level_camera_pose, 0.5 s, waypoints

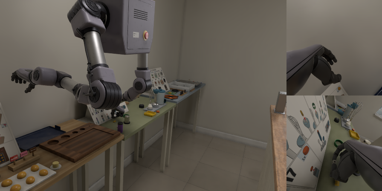R -176 598 1532, -15 98 9, 70 4 71, 2, tips 15 34 108, 22 57 109, 5 44 66, -12 41 59, -27 39 53. L -552 248 997, -58 74 34, 52 66 -54, 40, tips 15 -19 124, 23 -74 125, 5 -75 125, -13 -75 122, -34 -75 109. Base. Camera 1393, 1 26 97, 100 -6 0
R456650633485598509570504571002t500500500i500500500m500500500r500500500l500500500 L362562499442574534552566446040t500500500i500500500m500500500r500500500l500500500 B500500500

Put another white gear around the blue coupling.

R456621634485598510573504568000t501505498i500496498m500501498r500501499l500501499 Lm500501500
